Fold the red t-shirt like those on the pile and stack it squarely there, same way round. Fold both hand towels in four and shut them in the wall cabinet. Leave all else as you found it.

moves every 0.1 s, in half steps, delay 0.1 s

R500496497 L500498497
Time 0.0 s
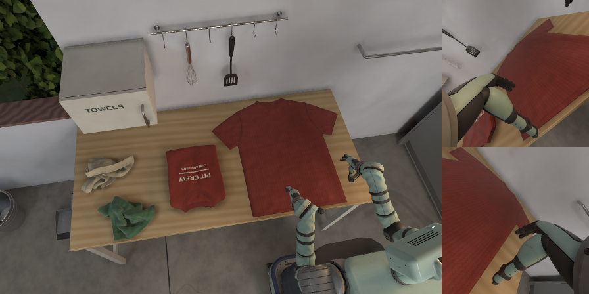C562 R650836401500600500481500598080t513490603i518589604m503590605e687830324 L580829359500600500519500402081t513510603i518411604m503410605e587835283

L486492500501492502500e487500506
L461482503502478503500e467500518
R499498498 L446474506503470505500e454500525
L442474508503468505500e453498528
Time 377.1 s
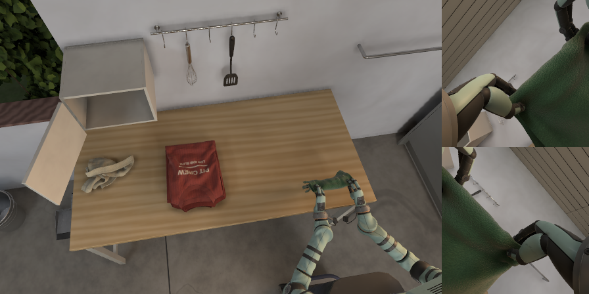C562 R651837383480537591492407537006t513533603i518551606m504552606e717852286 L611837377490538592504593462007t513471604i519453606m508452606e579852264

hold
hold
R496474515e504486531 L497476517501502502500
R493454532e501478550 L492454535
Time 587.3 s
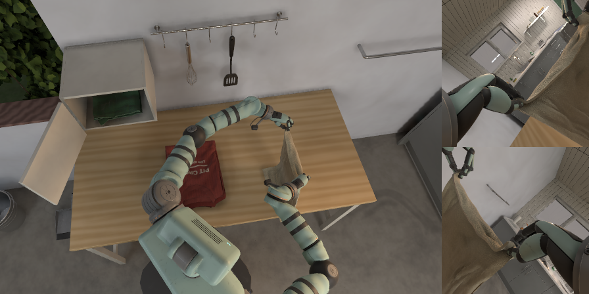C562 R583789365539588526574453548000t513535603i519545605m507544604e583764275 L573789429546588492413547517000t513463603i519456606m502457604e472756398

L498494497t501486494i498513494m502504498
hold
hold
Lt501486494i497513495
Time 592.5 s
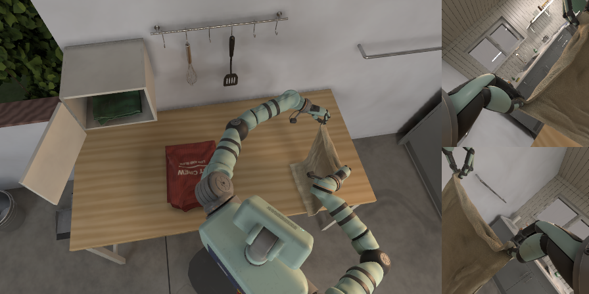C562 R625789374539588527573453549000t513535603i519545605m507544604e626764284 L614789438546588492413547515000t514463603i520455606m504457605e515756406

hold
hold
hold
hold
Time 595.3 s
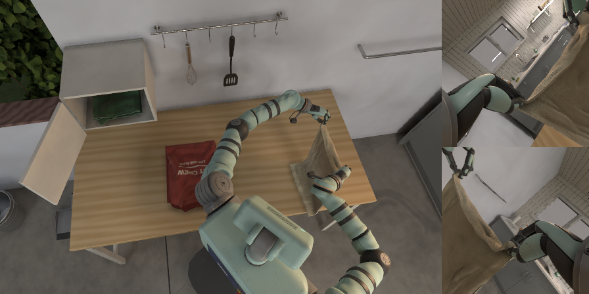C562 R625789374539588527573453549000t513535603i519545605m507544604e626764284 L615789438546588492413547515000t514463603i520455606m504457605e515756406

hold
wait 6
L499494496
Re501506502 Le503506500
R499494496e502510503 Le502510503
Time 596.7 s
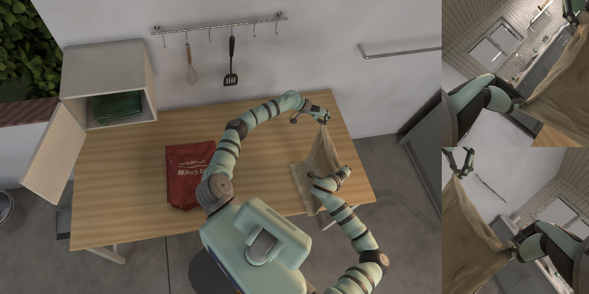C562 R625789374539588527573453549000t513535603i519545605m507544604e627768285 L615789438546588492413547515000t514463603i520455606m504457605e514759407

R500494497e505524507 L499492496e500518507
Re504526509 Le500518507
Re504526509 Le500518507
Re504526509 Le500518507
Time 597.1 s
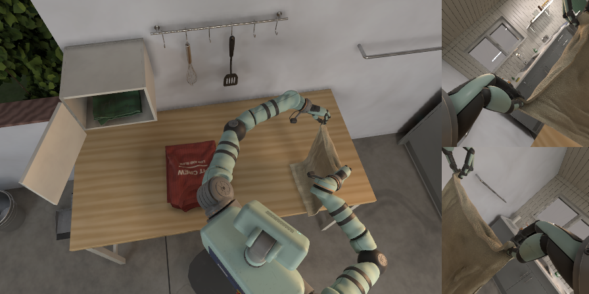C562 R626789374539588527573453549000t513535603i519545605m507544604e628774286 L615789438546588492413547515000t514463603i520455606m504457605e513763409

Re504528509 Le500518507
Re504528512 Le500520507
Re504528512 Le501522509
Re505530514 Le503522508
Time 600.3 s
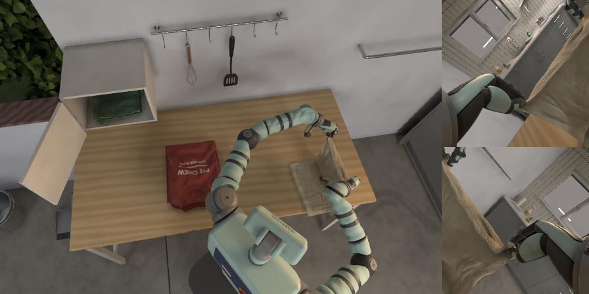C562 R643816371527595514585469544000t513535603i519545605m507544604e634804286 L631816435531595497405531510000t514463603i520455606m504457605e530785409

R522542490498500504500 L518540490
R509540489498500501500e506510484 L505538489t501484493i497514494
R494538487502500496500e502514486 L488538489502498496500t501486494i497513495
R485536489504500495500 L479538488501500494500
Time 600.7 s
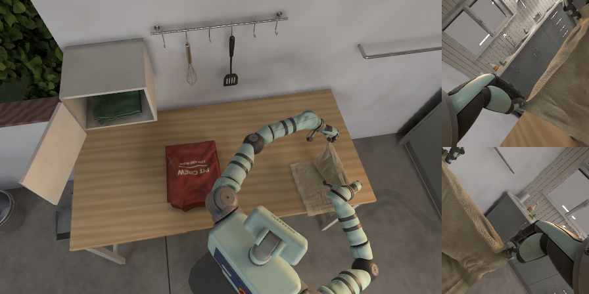C562 R647825369525596513585472544000t513535603i519545605m507544604e635806283 L633825433528596497405528510000t514463603i521456606m504456605e533788407

R484538487502500496500 L478538489500500493500
R486540488502500496500 L480538489500500493500
R486540488504500495500 L482538488498500494500e480526502
R481538487504500492500 L476536487499500491500
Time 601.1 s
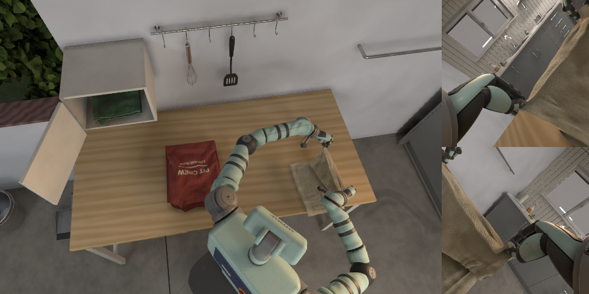C562 R643835367529594515584467543000t513535603i519545605m507544604e634813279 L629835431533594497406533510000t514463604i521456606m504457605e525796409

R475536486505500489500 L471534486499500488500
R468534486505500489500e488522494 L466534487499500488500t501484492i496513494m500505497
R468534486505500489500e488520494 L466534487499500488500
R471536486505500489500e485524493 L465534488499500488500t501485494i495512495m500505498
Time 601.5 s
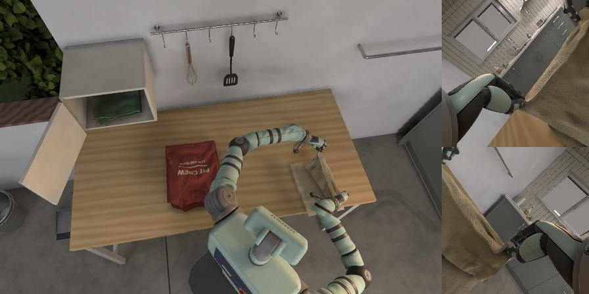C562 R639842365536592518581460542000t513535603i519545605m507544604e632818277 L624843429540592496409540509000t514463604i521457606m503457605e518801410

R474536487506500491500e484526494 L469536487499500488500i494510496m501504498
R478532489506502491500e488520496 L475532488498500490500i495510495
R483526490504502492500e489516498 L482526491499500491500i498513495m501504498
R484524491503500493500 L483524493500500493500
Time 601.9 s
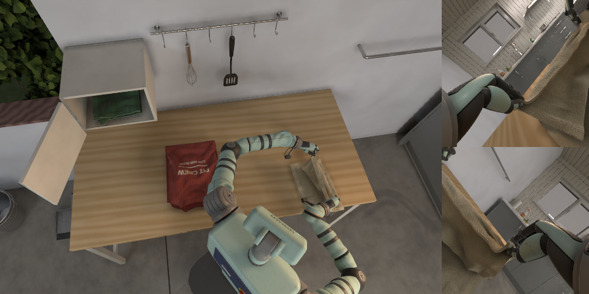C562 R633851363543587522578451540000t513535603i519545605m507544604e628824276 L617851427548588495413548508000t513463604i520456606m504457605e508812408

R484524491503500493500 L483524493500500493500
R486524490503500493500 L484524491500502493500t500483493m500506497
R487522492504500495500 L484522491500502493500
R491512494 L489512495
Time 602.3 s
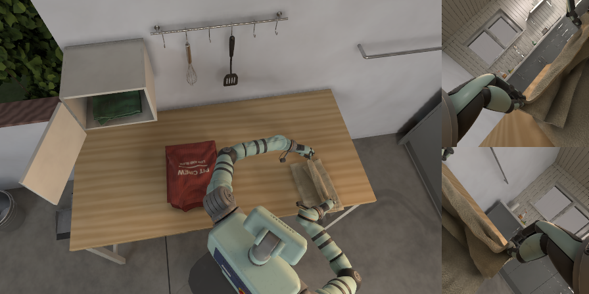C562 R630857361548585524575447539000t513535603i519545605m507544604e626827275 L614857426553585495416553509000t515464604i523458606m503457605e505819404

R497502495502500499500 Li493512495m501506497
R500498497
Li495513494m501506497
Li499515494
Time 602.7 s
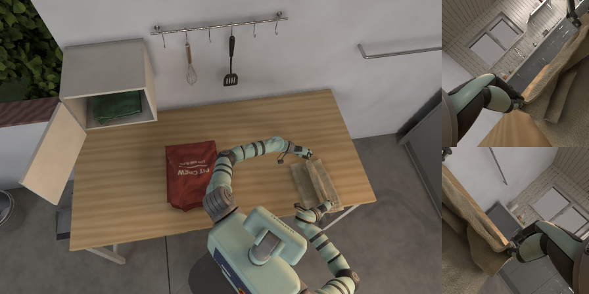C562 R629858361548584525575446538000t513535603i519545605m507544604e625828275 L613858426554584494416554509000t512463604i516456606m503458605e505820404

Lt503480491i500517493m500506497
Lt501482492i499516493m500505497
Li495514494m500506497
hold
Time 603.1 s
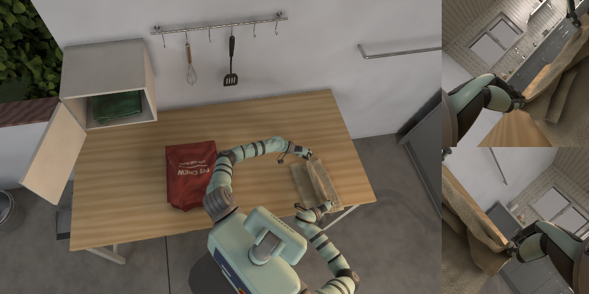C562 R629858361548584525575446538000t513535603i519545605m507544604e625828275 L613858426554584494416554509000t514464605i519456606m503458605e505820404

Li498516493
hold
hold
hold
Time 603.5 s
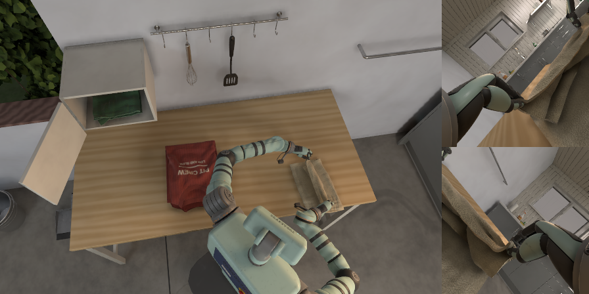C562 R629858361548584525575446538000t513535603i519545605m507544604e625828275 L613858426554584494416554509000t515464605i520456606m503459605e505820404

Lt500481492
hold
R500492497 L502492496
R507470500498500504500 L509470499501500504500
R514448502496500508500e519476506 L516448501501500509500
R518440505496500508500e520470508 L518440502501500512500
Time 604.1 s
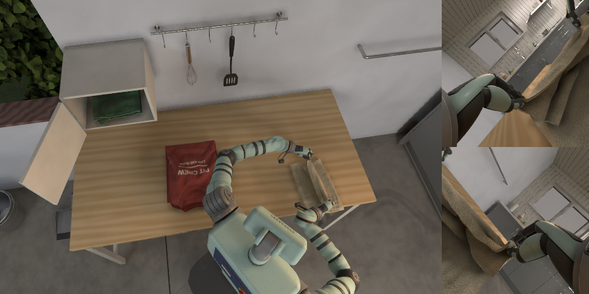C562 R630856362547585524575447539000t513535603i519545605m507544604e626827275 L614856426553585494416553509000t515464605i521456606m503459605e505818405

R519440503496500508500e517474507 L518438502501500512500
R518440502494500509500e513476508 L518438502502500510500
R518442505495500511500e512476511 L521440502502500510500
R525450507495500511500e515474511 L528448505501500512500
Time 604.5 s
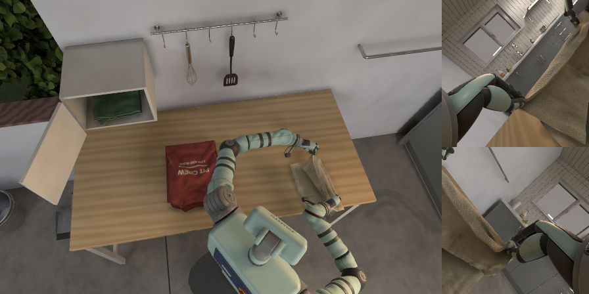C562 R634842363540589520579455541000t513535603i519545605m507544604e630820277 L618842427545589496411545509000t515464605i521456606m503459605e511802411

R530458508495500511500e515470511 L535458508499500513500
R536462509494502512500 L537462508502500513500
R536462509494500512500 L537460508503500515500t500479491i495516493m501506497
R533462509494500512500 L536462509502500513500t501475489i495518492m501508496
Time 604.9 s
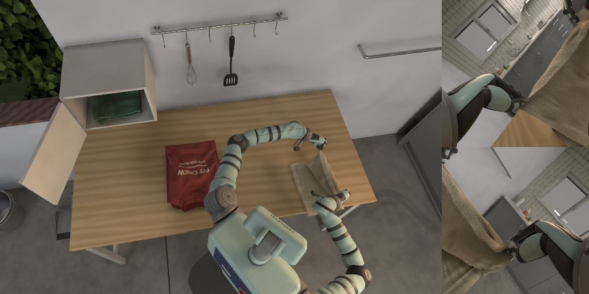C562 R640834365533593517583463542000t513535603i519545605m507544604e633815279 L625834429537593496408537510000t515464605i521457606m503459605e519796411

R529464507495500511500 L533464506502500510500t501472486i495521490m502509495
R517478503 L518476502503498508500t502468484i495523488m502510495
R504490499 Lt504465480i495526485m503510494
L498494497t504467482i496525486
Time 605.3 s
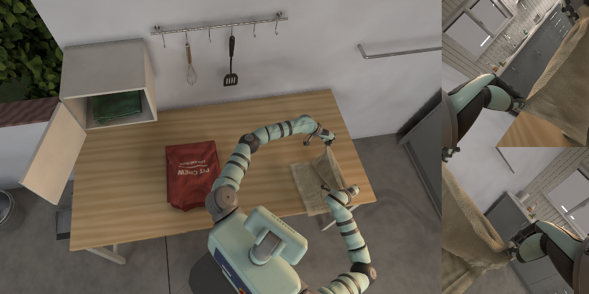C562 R646828367526596513585471544000t513535603i519545605m507544604e635810280 L631828431529596497405529509000t513463605i518456606m503459605e529789409

Lt502475488i497521490m501508496
Lt501481492i497517493m501506497
hold
R500498497 Lt501481492m502505497
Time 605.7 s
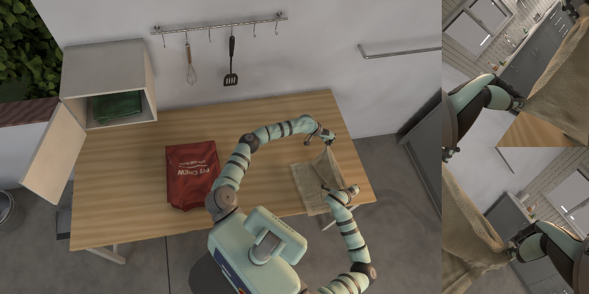C562 R646828367526595514585470544000t513535603i519545605m507544604e635810280 L631828431529596497405529509000t514463605i519455606m502460605e529789409

R500498497
R500498497
hold
hold
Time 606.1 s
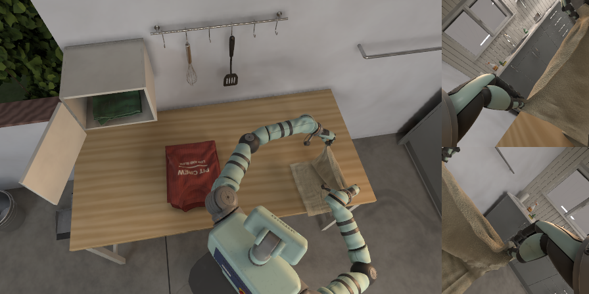C562 R646828367526595514585470544000t513535603i519545605m507544604e635810280 L631828431529596497405529509000t514463605i519455606m503460605e529789409

B501499500
B509495500
B522488500
R509502499500500503500 B533481500
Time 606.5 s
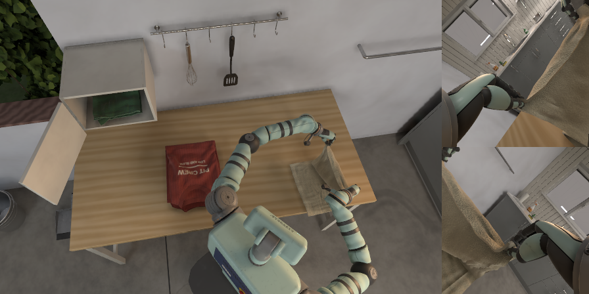C562 R647828367527595514585470544000t513535603i519545605m507544604e637810281 L632828431529596497405530509000t514463605i519455606m503460605e531790409

B539477500
B538478500
B530483500
B516491500
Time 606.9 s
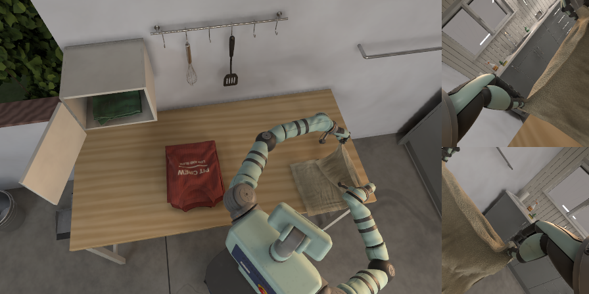C562 R667830371525596513585472544000t513535603i519545605m507544604e654810283 L653829435528596497405528509000t514463605i519455606m503460605e550790412

hold
hold
hold
hold
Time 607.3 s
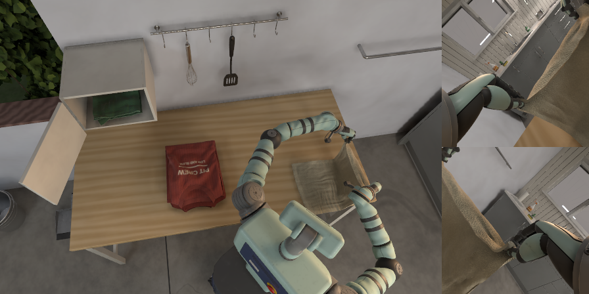C562 R669828371526596514585471544000t513535603i519545605m507544604e659811284 L654828435529596497405529510000t514463605i519455606m503460605e552789414

hold
hold
hold
hold
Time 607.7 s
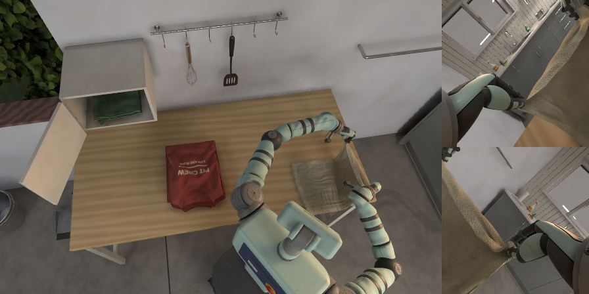C562 R671829371525596513585471544000t513535603i519545605m507544604e659810284 L656829435529596497405529509000t514463605i519455606m503460605e553789413

hold
hold
hold
hold
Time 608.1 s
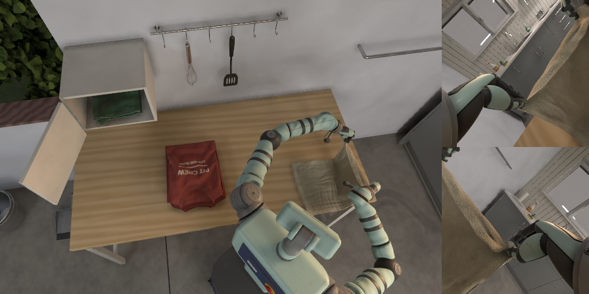C562 R670828371526596513585471544000t513535603i519545605m507544604e659810284 L655828435529596497405529509000t514463605i519455606m503460605e553789413

hold
hold
hold
hold
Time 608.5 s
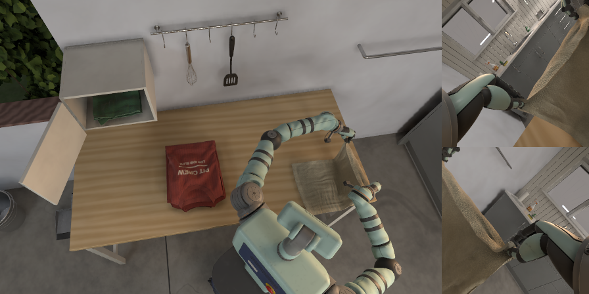C562 R670829371526596513585471544000t513535603i519545605m507544604e659810284 L655828435529596497405529509000t514463605i519455606m503460605e553789413

hold
hold
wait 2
R499504496 L498504494
R500512493 L500512493
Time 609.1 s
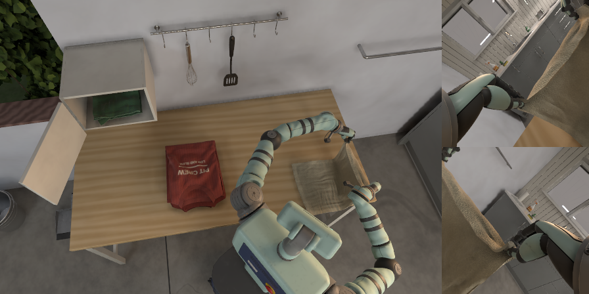C562 R670829371526596513585471544000t513535603i519545605m507544604e659810284 L655828435529596497405529509000t514463605i519455606m503460605e553790413

R500514490498500501500 L501514492501500502500
R500514490 L501514492
R501514492 L501514492
R499512491 L497514492
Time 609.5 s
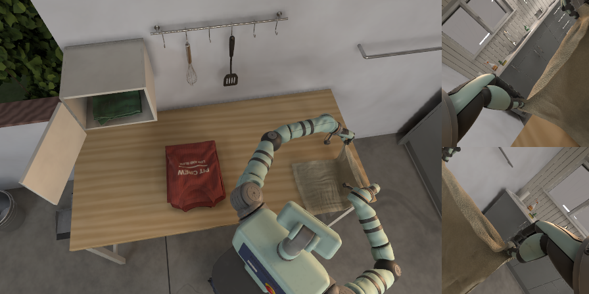C562 R670832370525596513585472544000t513535603i519545605m507544604e659812283 L656832434528596498405528510000t514463605i519455606m503460605e554791412

R482504488 L482504491
R465494488502500499500 L465492488499500498500
R458488488502500496500 L456486486499500496500t501479491i497518492m501506497
R458486488501500494500 L455486488499500496500t502475489i497520491m501507496
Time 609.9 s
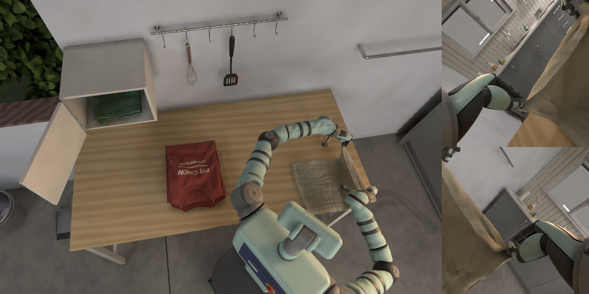C562 R667834368525596513585471544000t513535603i519545605m507544604e658815282 L652834433529596497405529509000t514463605i519455606m503460605e549792414

R458488488502500496500e487512509 L456486489499500496500t502472486i496522489m501508495
R459490487502502496500e486514507 L458490488499502496500t503469483i496525487m502509494
R458498488502500496500 L459496487498502494500t504466480i496527485m503510494
R456506486503500493500 L458504488498500494500t504463477i495529483m503511493
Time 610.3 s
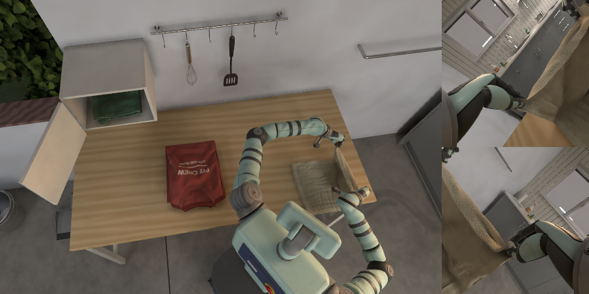C562 R658832366529595515584467543000t513535603i519545605m507544604e654818283 L643832431532595497406532510000t514462605i519455606m502460605e537791417

R456510486503500493500 L456508489500500493500
R458510488503500493500 L455510488499500491500t504466480i495527485
R456510486503500493500 L456510486499500491500t504465479i495528484
R456510486504502492500e478522503 L458510488500500493500t504464477i495529483e457506498
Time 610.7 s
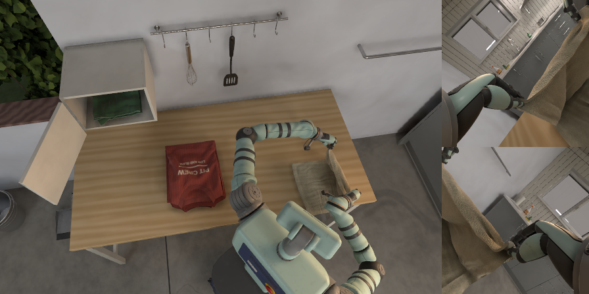C562 R648834364533593517582462543000t513535603i519545605m507544604e649825284 L634834429538593496408538509000t514462605i519455606m503460605e525793418

R458516488504502492500 L459516490500500493500t503467480i495527485
R460522489504500492500 L460520489499500491500t503470483i496525487m502509494
R462524490504500492500 L460522489499502491500t502476488i496520490m502507496
R460524489504500492500 L462524490499502491500t501482492i497517493m501505497
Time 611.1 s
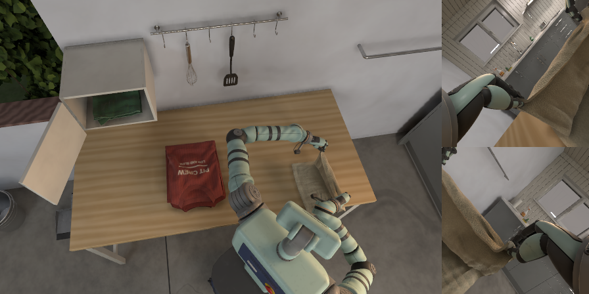C562 R638838362540589520580455541000t513535603i519545605m507544604e642831284 L624838427544590496411544509000t514462605i519455606m502460605e513797417

R462524487504500492500 L460524491499500491500
R462526487503500493500 L462524490499500491500
R466528490504500492500 L466528490499500491500
R470532492504500492500e488508501 L472534491499500491500
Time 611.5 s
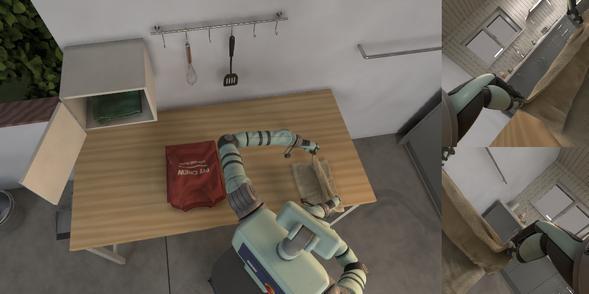C562 R630845360545586523577450540000t513535603i519545605m507544604e636836283 L615844425550586495414550509000t514463605i519456606m502460605e504806413

R473534492504500492500 L474534491499500491500
R474536491504500492500 L473534492499500491500
R473536492504500492500 L473536492500500490500
R473534492504500492500e474520494 L473534492500500490500
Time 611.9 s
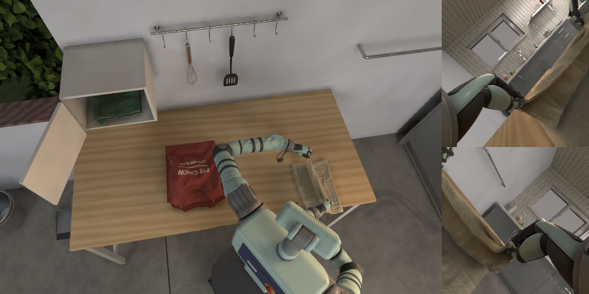C562 R624853359550582526573443538000t513535603i519545605m507544604e633839283 L609853424556583494418556508000t514463605i519456606m502460605e498817405

R480530492504500495500e477518492 L478530493499500491500
R488526494504500495500e483514493 L487526495500500493500
R491524497504500495500e483512493 L492524496501500494500
R491524497504500495500 L492526496498500494500
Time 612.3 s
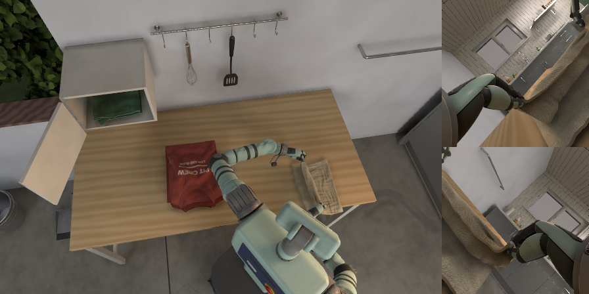C562 R620860359555579528570439536000t513535603i519545605m507544604e628842281 L605860423561579494421561508000t514463605i519456606m502460605e497826399

R489524495503500493500 L491524497500500493500
R491526494503500493500 L489524495500498493500
R491524494504500495500 L491524494500498493500
R489522495504500495500e483510493 L492522496500500493500
